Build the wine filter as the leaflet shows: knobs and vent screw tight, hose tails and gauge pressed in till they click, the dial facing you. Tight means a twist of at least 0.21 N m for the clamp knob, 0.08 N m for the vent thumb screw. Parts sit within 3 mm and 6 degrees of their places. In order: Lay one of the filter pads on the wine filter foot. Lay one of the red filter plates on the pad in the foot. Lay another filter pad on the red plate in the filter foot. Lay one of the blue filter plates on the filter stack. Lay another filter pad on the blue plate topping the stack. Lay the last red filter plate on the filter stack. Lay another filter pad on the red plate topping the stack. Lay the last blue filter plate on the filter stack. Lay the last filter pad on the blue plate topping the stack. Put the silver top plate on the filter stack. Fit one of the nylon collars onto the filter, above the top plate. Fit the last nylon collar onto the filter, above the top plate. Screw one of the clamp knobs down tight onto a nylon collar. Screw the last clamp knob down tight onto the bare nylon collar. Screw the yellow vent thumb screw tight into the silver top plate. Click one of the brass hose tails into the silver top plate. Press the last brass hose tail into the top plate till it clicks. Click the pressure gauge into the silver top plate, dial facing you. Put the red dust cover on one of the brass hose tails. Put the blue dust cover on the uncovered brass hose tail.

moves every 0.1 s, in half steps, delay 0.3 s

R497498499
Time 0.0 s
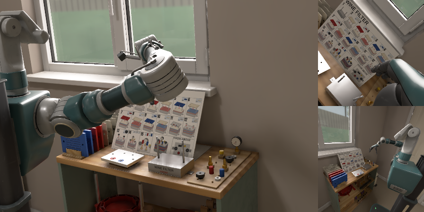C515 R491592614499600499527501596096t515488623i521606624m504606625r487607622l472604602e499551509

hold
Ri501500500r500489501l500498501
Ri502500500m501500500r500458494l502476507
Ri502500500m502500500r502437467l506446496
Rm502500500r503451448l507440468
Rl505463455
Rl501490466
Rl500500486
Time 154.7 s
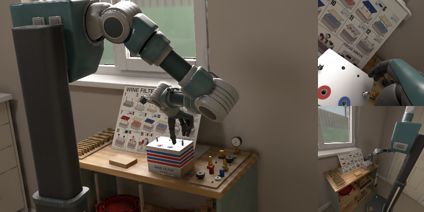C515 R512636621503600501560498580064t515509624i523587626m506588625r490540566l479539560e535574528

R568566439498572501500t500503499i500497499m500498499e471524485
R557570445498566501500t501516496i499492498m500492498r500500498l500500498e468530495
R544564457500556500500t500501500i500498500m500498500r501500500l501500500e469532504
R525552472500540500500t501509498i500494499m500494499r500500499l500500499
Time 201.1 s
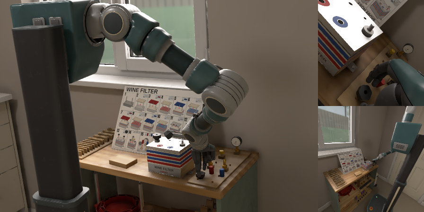C515 R526662603500600500529500596040t515519625i524574626m506574625r490541566l479539560e538565514

R499506498
hold
hold
R498498501500498500500t500504500i500496500m500497500
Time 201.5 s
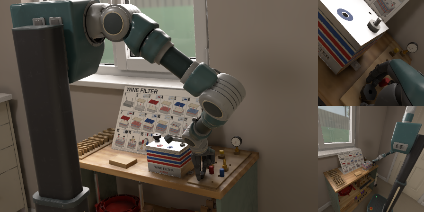C515 R526665603500600500528500596040t515519625i524574626m506574625r490541566l479539560e537568515

Rt500506500i500494500m500495500
R498498501i500494500m500495500
R498500501t500506500i500494500m500495500
Rt500501500i500498500m500495500
Rm500494500
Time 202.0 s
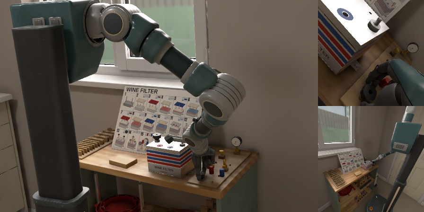C515 R526665603500600500527500596033t515522625i524570626m506571625r490541566l479539560e537568516

Rt501506499i500496499m500498499
Rt501514497i499493498m500497498r500500498l500501498
R497500499500502500500t501517496i499492498m500496498r500500497l501500497
R497498499t501515496m500495498r500500497l501501497
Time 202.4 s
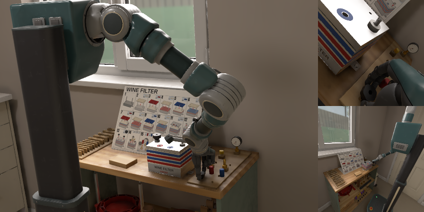C515 R526665604500600500527500596028t515523625i524567626m506566626r490541566l479539560e537568516

Ri499492498m500494498r500500497l501501497
Ri499491498r500500497
R497496499t502515497r500500497l500500498
R497484499t502515496r500500497l500500498
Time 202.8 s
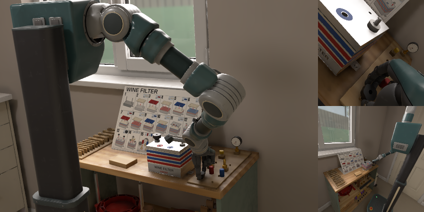C515 R526665604499600500528501596026t514526625i524566626m506567625r490540563l479539557e537569516

R497470499t502516496m499493497l500500498
R499462498499498498500i498491497r500501497l500501498
R497460502495494496500i498490497l500501498
R494458509482482488500t501517496m500493498
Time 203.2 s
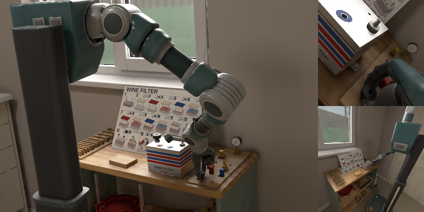C515 R526664604500600500528501596026t515526625i525566626m506566625r490540560l479540554e537568515

R488456515470472484500t502518495r499501499l500501499
R487448520464458485500t502519495i498490497l500501499
R485442522463448491500m500492497r500501499
R487440523465440497500i498489497r500501499
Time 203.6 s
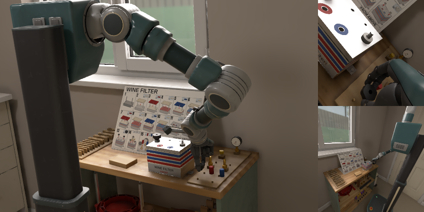C515 R526656604504600494522505597025t515526625i524566626m506566625r490541557l478541552e542562517

R484442523470438505500
R484446523479436512500
R484452523485434517500
R484458523492434520500
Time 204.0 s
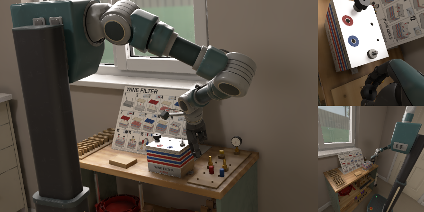C515 R524645608518595473488529595025t515526625i524566626m506566625r490542556l478542551e548556529

R480462525495436522500
R478470524501436523500
R476476525508436526500
R474484526513440527500
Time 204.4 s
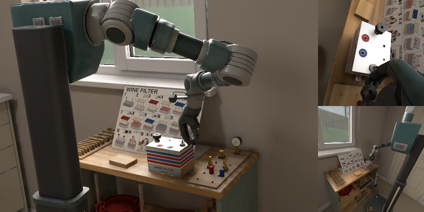C515 R521634612522593472443536574025t515526625i524566626m506566625r490543556l478542551e551552538

R474492526519444528500
R477498523520450527500
R482504517517458522500
R488512508512474514500
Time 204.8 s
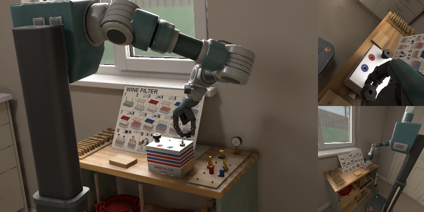C515 R517629618514598485411519541025t515526625i524566626m506566625r490543556l478542551e550553544

R492518503506488506500t501519495
R497514499
hold
hold
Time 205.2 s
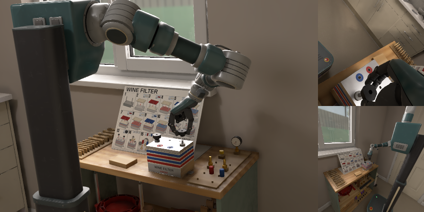C515 R513630623500600499401500514025t515526625i524566626m506566625r490543556l478542551e548558548

hold
R497500499500498500500
R496504498497498499500
R496506498
R496508498
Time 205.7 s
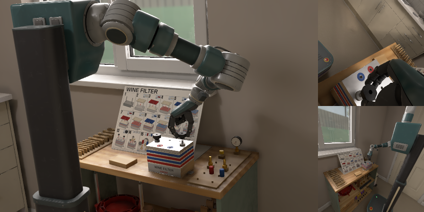C515 R513632623500600500401500513025t515526625i524566626m506566625r490543556l478542551e547559548

R496510498
R497510499
R497510499
R497508499
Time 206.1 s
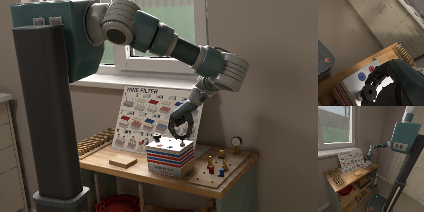C515 R512634623500600499401500512025t515526625i524566626m506566625r490543556l478542551e547559549

R497506499
hold
hold
R493498497500498500500t500514496i499492498m500494498
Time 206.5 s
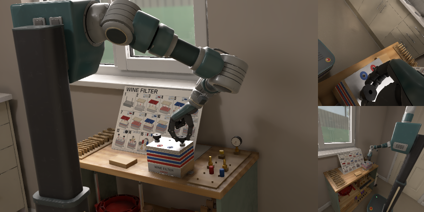C515 R512636623500600499401500512025t515526625i524566626m506566625r490543556l478542551e546560549

R491496497t500505499i500497499m500498499
R488496496t500499500i500501500m500501500
R482496495i500502500m500502500
R470496479t501500499i500503500m500503500
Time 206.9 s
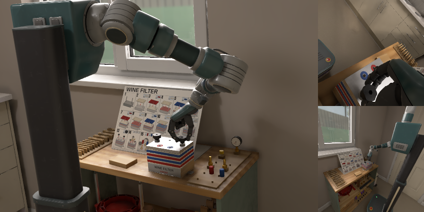C515 R512636623500600499401500511026t514525625i524566626m506566625r490543556l478542551e546561549

R456496469t501502499i500504500m500503500e506492480
R446498483t502503499i500507500m500506500r500499501l500499501e501498494
R446498512t501504499i500507500m500506500r500497503l500500503
R465498537t499505499r500498506l500499504
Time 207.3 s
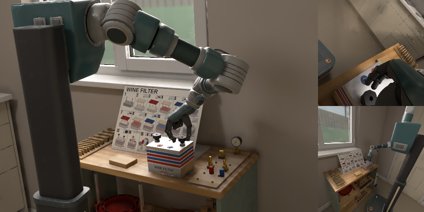C515 R509636620500600499401500511038t513515625i524568625m506568625r490543556l478542551e546560548

R492498550l501498506
R526500543t494502500r500500503
R546500520t493497500r500500502l500500502
R549502487t494492501r500500502l500500502
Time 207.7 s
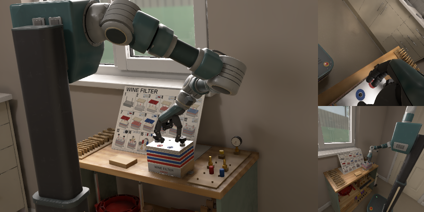C515 R500636623499600498401500511038t521522624i524575625m506574625r490540560l478541554e545562550

R536502460t498488502r500500502
R505502446t503487502r500500502l501499502
R476502449t511490502r500500502
R452502474t514499501
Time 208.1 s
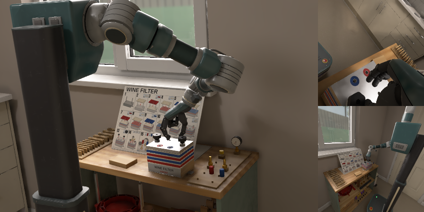C515 R507635627499600500401499511033t506527622i524575625m506574625r490540564l478540558e544562553

R447500506t511507501
R466498536t505509500
R494498549t500509500
R524500540t495509500
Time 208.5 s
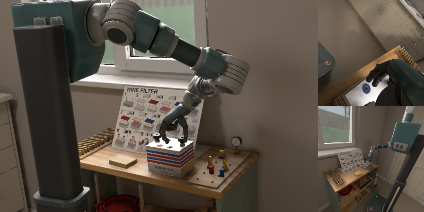C515 R504636619500600499401500511052t517508625i524575625m506574625r490540566l479539560e546560547

R544500524
R549502491t490493501
R541504464t487485502e517480467
R516502449t490476503
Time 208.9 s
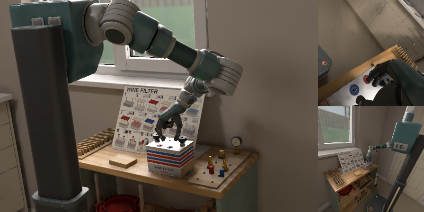C515 R502636627499600498401499511029t526531623i524575625m506574625r490540566l479539560e543563553

R494502451t496468505
R475504473t502463506
R471506503t504463504
R483506533t504467502
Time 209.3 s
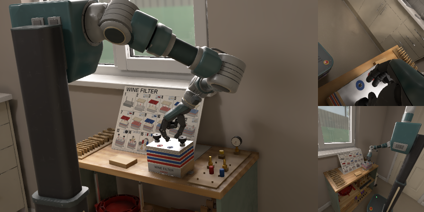C515 R505635622499600499401499510019t508541619i524575625m506574625r490540566l479539560e546561550

R503506548t501474500
R531506540
R553506525t489481499
R560508501
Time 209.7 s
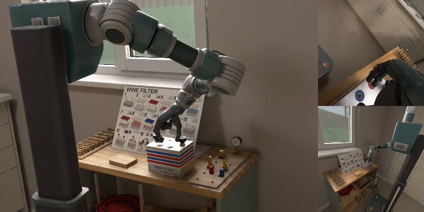C515 R500635622499600499401499511044t524516624i524575625m506574625r490540566l479539560e545562550

R555508478t481473500
R531508467t476467501
R490504471t477480498
R455500486t493511500
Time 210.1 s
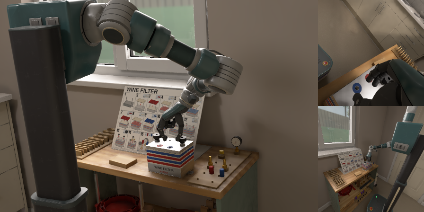C515 R505635624499600498401499512035t535525622i524575625m506574625r490540566l479539560e544562552

R446496509t502521501e495506515
R465498530t505520501e492508532
R487496547t501525500
R515498545t493526499
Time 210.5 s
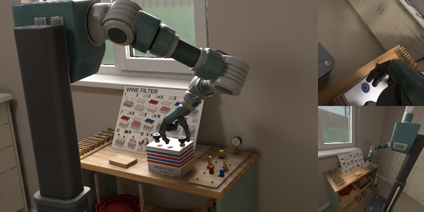C515 R504636620500600499401500511062t511497623i524575625m506574625r490540566l479539560e546561547

R537498531t487521498
R542498506t478515499
R535498484t475506500
R511498473t474497501
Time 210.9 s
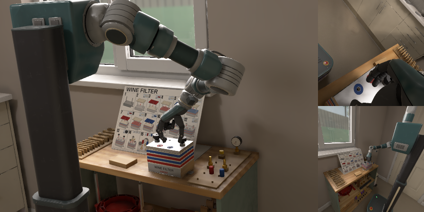C515 R503636624500600497401500512040t535520623i524575625m506574625r490540566l479539560e544563553

R488500474t475490501
R466500496t478487501
R459500517t483488500
R471498540t485491499
